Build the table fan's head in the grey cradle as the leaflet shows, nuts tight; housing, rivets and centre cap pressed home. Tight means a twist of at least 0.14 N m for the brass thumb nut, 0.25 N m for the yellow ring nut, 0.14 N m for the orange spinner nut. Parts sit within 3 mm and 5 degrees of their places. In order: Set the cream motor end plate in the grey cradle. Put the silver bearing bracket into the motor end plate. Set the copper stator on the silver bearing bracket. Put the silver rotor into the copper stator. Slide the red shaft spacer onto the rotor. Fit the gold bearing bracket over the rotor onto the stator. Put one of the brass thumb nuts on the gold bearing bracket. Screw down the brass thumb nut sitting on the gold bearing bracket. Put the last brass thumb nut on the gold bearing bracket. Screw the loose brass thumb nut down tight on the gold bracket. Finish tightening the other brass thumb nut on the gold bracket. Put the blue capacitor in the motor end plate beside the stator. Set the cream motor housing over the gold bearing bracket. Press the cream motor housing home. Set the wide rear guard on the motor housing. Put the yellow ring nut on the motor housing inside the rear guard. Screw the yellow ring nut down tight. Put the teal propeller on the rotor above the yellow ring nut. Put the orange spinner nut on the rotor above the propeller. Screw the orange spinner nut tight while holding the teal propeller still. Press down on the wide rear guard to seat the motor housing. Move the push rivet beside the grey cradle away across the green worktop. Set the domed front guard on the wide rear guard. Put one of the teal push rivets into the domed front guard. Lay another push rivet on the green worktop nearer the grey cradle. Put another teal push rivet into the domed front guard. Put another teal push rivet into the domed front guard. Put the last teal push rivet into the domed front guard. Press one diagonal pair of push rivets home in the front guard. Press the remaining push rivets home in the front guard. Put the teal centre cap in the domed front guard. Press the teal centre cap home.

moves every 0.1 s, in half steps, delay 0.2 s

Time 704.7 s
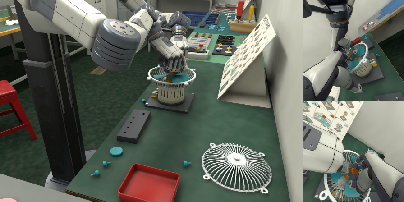C529 R519585457501600500585499447009t515530607i520562608m506545562r490543556l478542551e480539389 L522587477497594466512534593063t515506625i515399625m506456574r490460566l479461560e497558589

R504502498500500500500
hold
hold
hold
Rt505514494i501486493
Rt501503499i500496499
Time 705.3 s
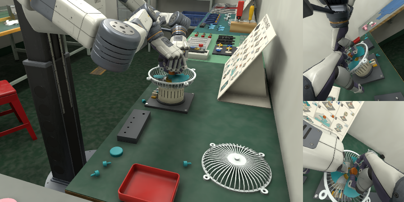C529 R519585457502600500585499447009t517530607i519562608m506545562r490543556l478542551e480539389 L522587477497594466512534593063t515506625i515399625m506456574r490460566l479461560e497557589

Rt500498500i501501500
Rt500496500i501504500
Rt500494500i500508500m500500501r500499501l500500501
Rt500494500i498507499m500499505r500498504l501498503
Rt500497499i498504499m500498507r500499503l501498505
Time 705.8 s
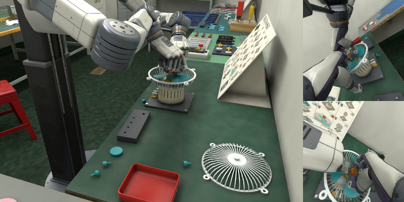C529 R519585457502600500585499447012t516528608i519564608m506545562r490543556l478542551e480539389 L522587477497594466512534593063t515506625i515399625m506456574r490460566l479461560e497557589

Rt501500499m500498507r500498506l500499503
Ri500499500m500500506r500499504l500499502
Rm500500505r500500504l500500502
Rr499500503
Rm500500502l500500502
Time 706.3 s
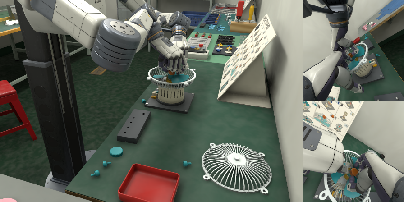C529 R519585457501600500585499447018t517524607i517570608m506543571r490541562l478540555e480539389 L522587477497594466512534593063t515506625i515399625m506456574r490460566l479461560e497558589

Rr500500502l500500502
Rr500500502
hold
Rr500499501l501500501
R506504499500478504500
R506504499500448504500
R506504497500426502500 Li504535502
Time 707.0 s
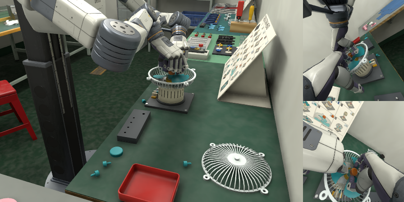C529 R519585457501600500585499448017t517524607i517569608m506543574r490540566l479540559e480539389 L522588477497594466512534593063t515506625i515399625m506456574r490460566l479461560e497558589

R504502498502418500500e461456431
R504502498502416500500
R504502498502416500500
R506504497502438500500
R510504495502470502500
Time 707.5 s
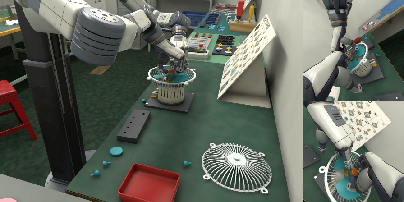C529 R519585457500600500599500511017t517524607i517569608m506543574r490540566l479540559e473530376 L522587477497594466512534593063t515506625i515399625m506456574r490460566l479461560e497557589

R510504497
hold
hold
R504504498
hold
hold
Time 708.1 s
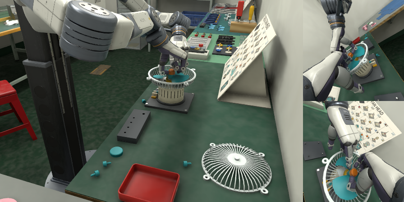C529 R520585457499600500595501531017t517524607i517569608m506543574r490540566l479540559e470527371 L522587477497594466512534593063t515506625i515399625m506456574r490460566l479461560e497557589

hold
R504504498
Rt499501500
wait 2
R502504498500498500500t500504500i500495500
R502502496t501500500
R502502496500498500500i500495500
R504502498500500500500t500499500i500495500
R504502498500506500500i501495500e507496505
R504502498500514500500i501495500
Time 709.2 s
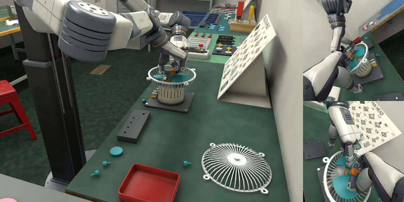C529 R519585457499600500595500532014t517525606i518564608m506543574r490540566l479540559e469527371 L522587477497594466512534593063t515506625i515399625m506456574r490460566l479461560e497557589

R504502500500520500500
R504502500500520500500t500505498i500496497m500500499r500500499 Li503535502
R502502500500520500500t501513495i502489493m500500497r500500497l500500498
R502502498500520500500t502520492i503483489
R504502500500520500500t502519491i504480487m500500497r500500497l500500497
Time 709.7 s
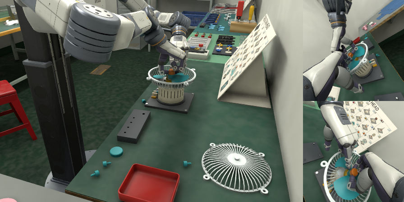C529 R519585457500600500598500518010t517527606i518561608m506543574r490540566l479540559e471528372 L522587477497594466512534593063t515506625i515399625m506456574r490460566l479461560e497558589

R504504500500520502500t503521490i504478486m500500497r500500497
R504504502500520502500m500500497r500500497l501501498
R506504499500520500500m500500497r500500497l501501498
R506506499500520500500i504477484m500500497r500500497l501501498
R506506497500520502500e514504517
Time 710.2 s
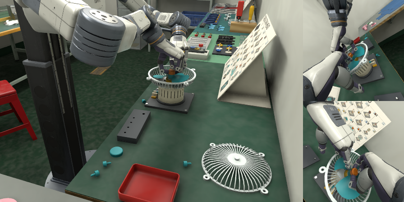C529 R519585458500600500600500501009t514529607i519562609m506543569r490540561l479540555e473531376 L522587477497594466512534593063t515506625i515399625m506456574r490460566l479461560e497557589

R506506497500522502500t507520488i504477484m500500497r500501497l500500498
R506506497500522502500
R506506497500522500500
R506506497500522500500i504477485m500501498r500501498l500501498
R506506497498520502500
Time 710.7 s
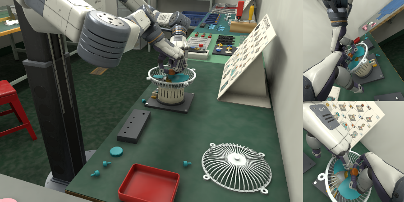C529 R519585458500600501599500484009t513529607i519562609m506544565r490541558l479541553e475533379 L522587477497594466512534593063t515506625i514399625m506456574r490460566l479461560e497558589

R506506497498520502500
R506506497500522502500t508520488m500501499r499502499
R504506498500522502500
R504506498500522502500 Li505534502
R504506498500522502500
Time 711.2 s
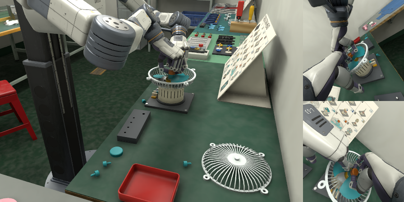C529 R519585458500600501595500468009t513529607i518562609m506545563r490542556l478542551e477536383 L522587477497594466512534593063t515506625i514399625m506456574r490460566l479461560e497558589

R504506498500522502500
R504506500500522502500e512506521
R506506499500520502500
R504506500500520502500 Li504534502
hold
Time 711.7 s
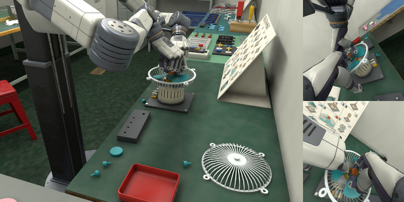C529 R519585457500600500587500452009t515529607i518562609m506545562r490543556l478542551e479538387 L522587477497594466512534593063t515506625i515400625m506456574r490460566l479461560e497557589

R506506499500506502500
hold
hold
R504502498500500500500
Rt508520488i505478485
hold
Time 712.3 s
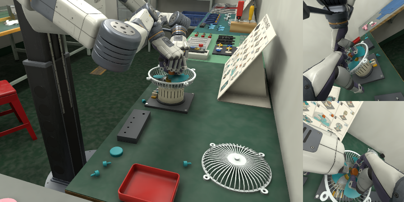C529 R519585457500600500584500446009t515529607i518562609m506545562r490543556l478542551e480539389 L522587477497594466512534593063t515506625i515400625m506456574r490460566l479461560e497558589

hold
R504502498500500500500
hold
hold
hold
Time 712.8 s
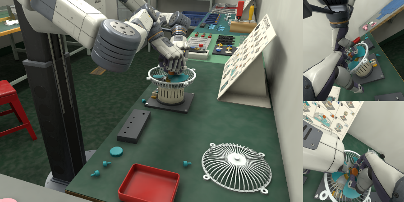C529 R519585457501600500585499447009t517529607i518562609m506545562r490543556l478542551e480539389 L522587477497594466512534593063t515506625i515399625m506456574r490460566l479461560e497558589

R504502498500500500500
Li505534502
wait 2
Rt504517492i504481488
Rt501507497i501492496
Rt500499500i500501500
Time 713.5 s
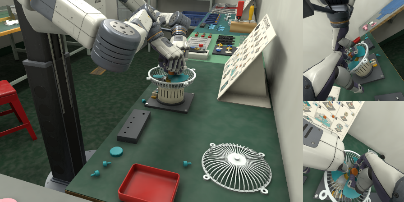C529 R519585457502600500585498448009t518529607i518562609m506545562r490543556l478542551e480539389 L522587477497594466511534593063t515506625i515399625m506456574r490460566l479461560e497558589

Rt500497500i500503500
Rt500494501i499505500
Rt500492501i499509499m500499505r500499502l500499501
Rt499494499i499506498m500499506r500498506l501498505
Rt500500498r500499505l500499504 Li504534502
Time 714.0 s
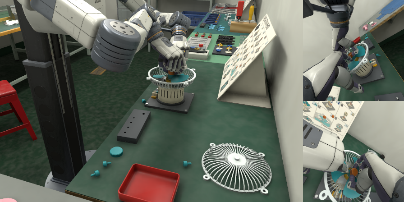C529 R519585457502600500585498447014t517526608i518564609m506545562r490543556l478542551e480539389 L522587477497594466511534593063t515506625i515399625m506456574r490460566l479461560e497558589

Rt500503498i500500499m500500506r500499503l500499503
Ri500499500m500500505r500498504l501498503
Rm500499505l501498503
hold
Rr500500502l500500502
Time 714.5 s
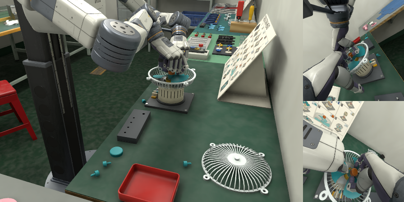C529 R519585457502600500585499447019t517523606i517570607m506544571r490540561l478539556e480539389 L522587477497594466511534593063t515506625i516399625m506456574r490460566l479461560e497558589

Rm500500501 Li503534502
Rr500501501l500501501
Rr500501501l500501501
R504502500500502502500
R506502501500504504500 L496540502
R508496501500504504500 L496536502
R506486499e510484501 L496530502i504534502
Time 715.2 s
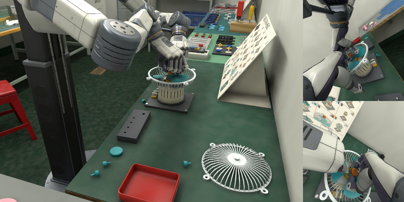C529 R519585457501600500584499446017t517524606i517569608m506543574r490540566l478539560e480539389 L522587477497594466512534593063t515506625i515400625m506456574r490460566l479461560e497558589

R506474497e514466497 L496524502
R504464498e518452496 L496520502
R504462500e518450494 L496510504
R502472500e514458497 L497500508
R502484500e508474499 L499486508i503526500
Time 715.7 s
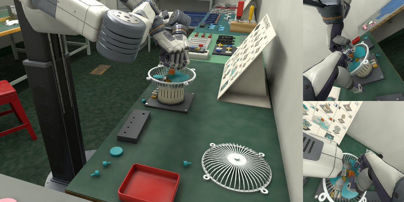C529 R520579457500600500584500445017t517524606i517569608m506543574r490540566l478539560e483533389 L522586476496595469512531594061t515506625i515404626m506456574r490460566l479461560e498557588

Re504486500 L499474508i502517500
R500498500 L500464504
L500466502i498480500
L500478502i497474499
Li497474498
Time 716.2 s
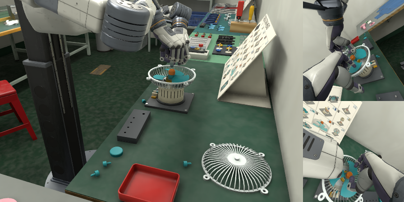C529 R520576457499600500584500445017t517524606i517569608m506543574r490540566l478539560e485527389 L522580478496596474513527596048t515506625i518430628m506456574r490460566l479461560e501555588

hold
hold
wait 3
R498500502
R496500502
hold
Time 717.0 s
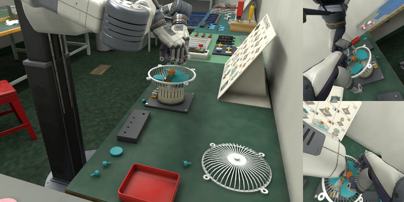C529 R520576457500600500584500445017t517524606i517569608m506543574r490540566l478539560e485527389 L521578478496597474513526596062t515506625i515402626m506456574r490460566l479461560e502554588

hold
R500500500
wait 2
Rt500497505i499504507
Rt501487514i498516515
Rt501475518i498529516
Rt499470512i500527509
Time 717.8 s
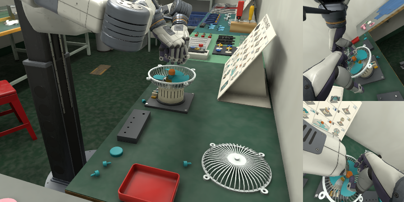C529 R519575458499600500584500445018t517524607i517570609m506543574r490540566l478539560e485527389 L521578478496597474513526596062t515506625i515402626m506456574r490460566l479461560e502554588

Rt500475503
Rt498487499i501508499
Rt498495499
hold
Rt499500500
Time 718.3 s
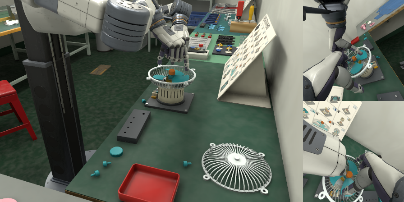C529 R519575457500600500584500445069t517489623i515603624m506543574r490540566l478539560e485527389 L521578478496597474513526596062t515506625i515402626m506456574r490460566l479461560e502554588

R500498500t500505501i500496501 Lt500496500i500501499
R502492498500498500500e502486496 L498500500502506500500i500501499
R503488494500492500500i500496501e501468488 L494500501502512498500t500496500
R507486487500482500500t499506500i499493500e493456473 L490498499506522497500t500496500
R508488479500472500500t499506500i499493500e482458462 L488498497508528497500t500496500
R511494473500464500500i500494500 L486498497508534497500t500496500i500496498
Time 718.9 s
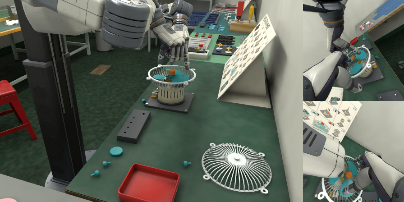C529 R520574457500600500585500447064t516493624i516601625m506543574r490540566l478539560e485524388 L521578478496597475517525595056t515502625i515406627m506456574r490460566l479461560e503553588

R511500471500462500500t500505500i500494500 L484500498510536497500t500497500i500491498
R513504471500460500500t500506500i500494500e452502444 L484498498510538497500t500497500
R513506471500460500500t500506500i500494500e451502447 L484498498510538495500t500497500
R513508471502460500500t500506500i500494500e451496453 L484498500510538495500t500497500
R513508471502460500500t500505500i500494500 L484498500510536495500t500497500
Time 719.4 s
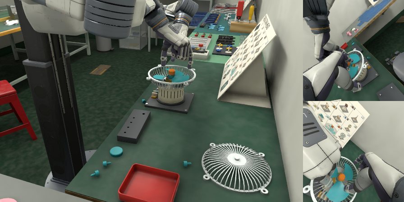C529 R522573451500600499597500475051t515501624i515590625m506543574r490540566l478539560e478518377 L517578478493598484544517588053t515497625i515401626m506456574r490460566l479461560e509553580

R513508471500460500500t500505500i500494500 L484498500508536495500t500497500
R513508471500460500500t500505500i500494500 L482498498507538493500t500497500
R513508471500460500500t500504500i500494500 L482498498507538491500t500497500
R513510471502460500500t500504500i500495500 L482498498507536491500t500497500
R513510473502462500500t500504500i500495500 L484498500505534493500
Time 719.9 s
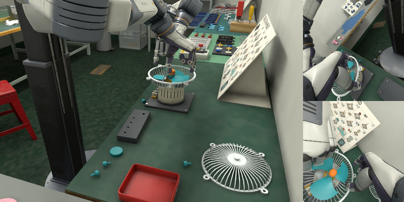C529 R526575444499600499599501510038t515509624i515581625m506543574r490540566l478539560e466516366 L513577478494600494571509570050t515492625i515399625m506456574r490460566l479461560e516552571

R512508475500464500500t500504500i500495500 L484500500505532493500t500497500
R510504481500472500500t500504500i500496500e485480487 L488500499504524496500
R507504487500484498500t500504500i500496500 L494500501504514498500t500497500
R504502496502492498500t500504500i500496500 L498498500502508498500
Rt500504500i500496500 Lt500498500
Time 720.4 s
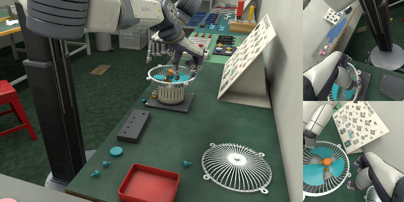C529 R529577437499600500591501541029t515515624i515574625m506543574r490540566l478539560e460513361 L509577478500600499588501547046t515489625i515399625m506456574r490460566l479461560e520551563

Rt500504500i500496500 L498500500500500500500t500498500
Rt500504500i500496500
Rt500504500i500496500 Lt500502499i500501500
Rt500504500i500496500 Lt500501500i500502501m500500498r500500498l500500499
Rt500504500i500496500 Lt500498500i500503500m501500500r499500500l501500500
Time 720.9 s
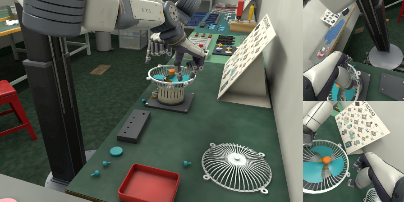C529 R529577437500600501590499544019t515521624i515568625m506543574r490540566l478539560e459512360 L508577478500600500590500544043t515486625i515399625m506456574r490460566l479461560e521551562

Rt500504500i500496500 Lr500500501l501500500
Rt500504500i500496500 Li500502499m500500501r500500501l500500501
Rt500505500i500495500 Li500503500
Rt500505500i500495500 Lt500499500i500505500
Rt500505500i500495500 Li500505500
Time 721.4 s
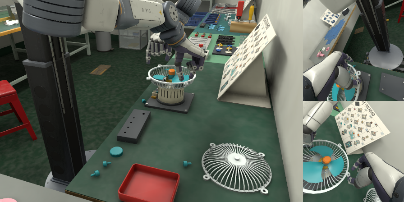C529 R529577437500600501590499544011t515527624i516562625m506543574r490540566l478539560e459512360 L508577478500600500590500544039t515484625i515404625m506456574r490460566l479461560e520551562

Rt500504500i501495500 Lt500499500i500504500
Rt500505500i501495500 Li500504500
Rt500505500i501495500 Lt500499500i500505500
Rt500505500i501495500 Lt500503500
Rt500505500i500496500 Li500504500
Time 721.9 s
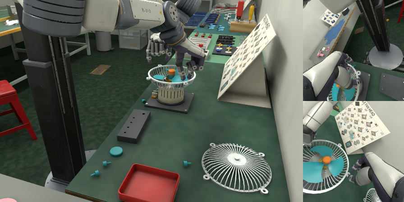C529 R529577437500600501590499544000t515534624i516555626m506543574r490540566l478539560e459512360 L508577478500600500590500544035t515484625i515411626m506456574r490460566l478461560e520551562

Rt500505500 Li500505500
Rt500505500
Rt500503499i500498499 Lt500501500i500505500
Rt500504498i500497499m500500498r500500499l501500499 Li500505500
Rt500503499i500499500 Li500505500
Rt500504499m500500499 Li500505500
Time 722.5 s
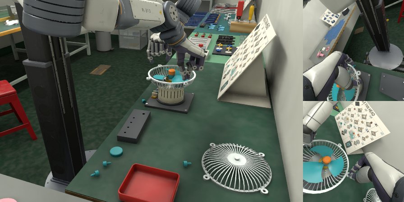C529 R529577437500600501590499544000t515539625i517551625m506543574r490540566l478539560e459512360 L509577478500600500590500544034t515487625i516418626m506456574r490460566l478461560e520551562

Rt500506499i500498499 Li500505500
Rm500500499r500500499l500500499 Li500505500
Rm500500498r500500498l500500498 L500502500i500505500
R498504500498500502500 L498506502i499505500
R496506500 L498508502i499505500
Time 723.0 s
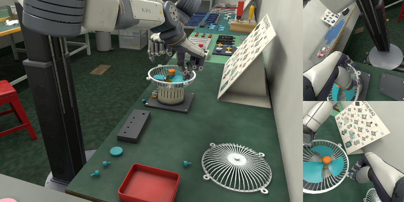C529 R529577437500600501590499544000t515540625i517551625m506543573r490540565l479539559e459512360 L509577478500600500590500544031t515487625i516426626m506456574r490460566l478461560e520551562

R496506500m500500499r500501499 L498506502i500506500
Li500506500
Li500506500
Ri501496499 Li500506500
Li501506500
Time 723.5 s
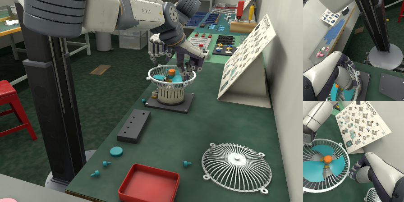C529 R529578437499600500590501544000t515540625i517552625m506543570r490541563l479539557e459512360 L508578478500600500590500544027t515487625i515434626m506456574r490460566l478461560e520551562

Ri501496499 Li501507500
Li501506500
Li500506500
Li501506500
Rt500503499 Lt500493499i501504498m500500499r500500499l500500499
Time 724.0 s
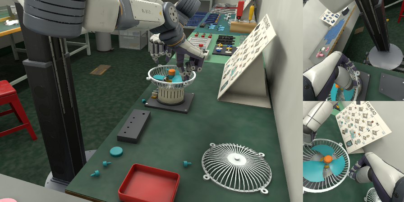C529 R529578437499600500590501544000t515540625i517552626m506543570r490541563l479539557e459512360 L508578478500600500590500544022t515487625i516443626m506456574r490460566l478461560e520551562

Lt500492500i501504499m500500501
Lt500492500
Lt499493500m500500501l501500500
Lt500493500r500500501
Ri500497499 Lt500493500
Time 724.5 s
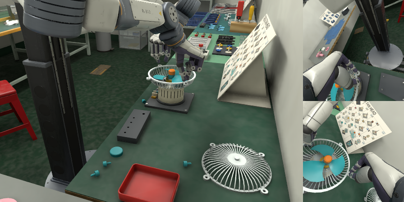C529 R529578437499600500590501544000t515540625i517552626m506543570r490541563l479539557e459512360 L508578478500600500590500544012t516480624i517449625m506456574r490460566l478461559e520551562

Lt500494500
Lt500493500
Lt500494500
Ri501497499 Lt500494500
Lt500494500
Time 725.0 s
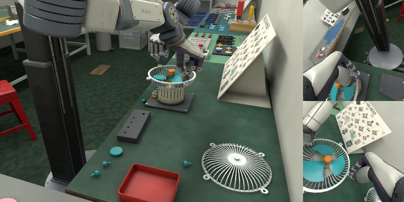C529 R529578437499600500590501544000t514540625i517552626m506543570r490541563l479539557e459512360 L508578478500600500590500544002t515471624i517450625m506456575r490460566l479461559e520551562

Lt500494500
Lt500495500
Lt500495500
hold
Lt500496499i500504499m500500498r500500498l500500499
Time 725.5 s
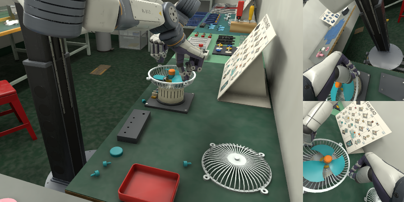C529 R529578437499600500590501544000t515540625i517552626m506543570r490541563l479539557e459512360 L508578478500600500590500544000t515462625i517449625m506456575r490460566l479461559e520551562

Lm500500497l500500498
Lm500500497r500500497
Lt500496499m500500498r500499498l500499498
Lm500500498
hold
Lr500500499
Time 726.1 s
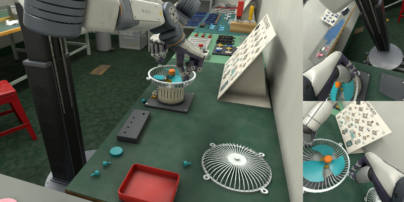C529 R529578437499600500590501544000t515540625i517552626m506543570r490541563l479539557e459512360 L508578478500600500590500544000t515461625i517449625m506456571r490459563l479460557e520551562

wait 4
R500502500 L500502500
R500506500 L500506500t500497498
R500508500 L500510500i500503499
R500510500 L500510500i501503499
R500508500 L500508500
hold
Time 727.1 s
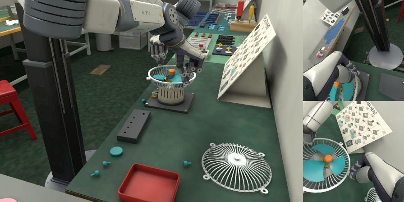C529 R529579436499600500590501544000t515540625i517552626m506543570r490541563l479539557e459513360 L508579478500600500590500544000t515461624i517449625m506456570r490459562l479460557e520551563

L500502500i500502499
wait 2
R500502500
R500506500 L500506500
R500512500 L500512500
R500516500 L502514502
R500520498 L502516502500500502500i501503499
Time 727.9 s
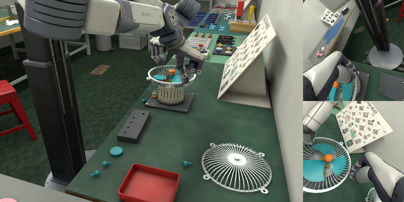C529 R529580437500600500590500544000t515540625i517552626m506543570r490541563l479539557e459514360 L508580478500600500590500544000t515461624i517449625m506456570r490459562l479460557e519552563

R500522498 L502518502t501495499
R498524498
R498524498i500498499 L504520502
Lt501494499
R498526498t501505499
Ri500497500
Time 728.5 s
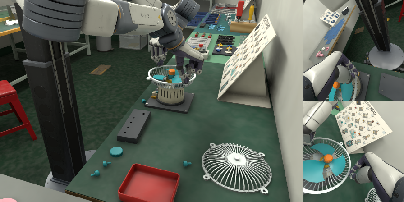C529 R529580437501600500590499544000t514539625i517550625m506543570r490541563l479539557e459514361 L508581478500600499590501544000t514462624i517450625m506456570r490459562l479460557e519552563

Li500504499
hold
Rt501503499i500499500
Ri500501500m500500502r500500501l500500501
R500524496t501504499i500498499r500499502
R500524496t502504499i501493498m500500501r500500501
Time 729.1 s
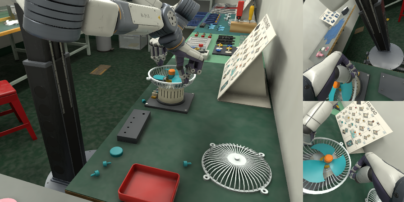C529 R529581437501600500590499544000t514540625i517550625m506543570r490541563l479539557e459515361 L508581478500600499590500544000t514461624i517450625m506456570r490459562l479460557e519552563

Rm500500499l500500499
Rr500500499
Rr500500499
R500522496t502503499i501494498 Lt501496499i500503499
R500520496t501501499i500499499m500500501r500500501l501500501 L504516500t501499500i500499500m500500502r500500502l500501501
R500514496t502498500i500503500m500500503r500500502l500500502 L504510500t501501500i499495500m500500504l500501503
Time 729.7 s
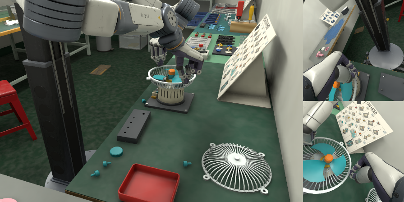C529 R529581437501600500590499544000t514540624i517551626m506543571r490541563l478539557e459515361 L508581478500600499590500544000t514461624i517450625m506456570r490459562l479460557e519552563

R500504496t501497500i499505500 L502500500t501502500i499494500
R500494496i499505500r500500502l500500502 L502490500i499494500r500500502
R500482498t501497501i499505500m500500501 L502478500t501503500i499495500
R500476500 L500474500i500498500
R500478500i500501500 L498480500t501500500i500500501
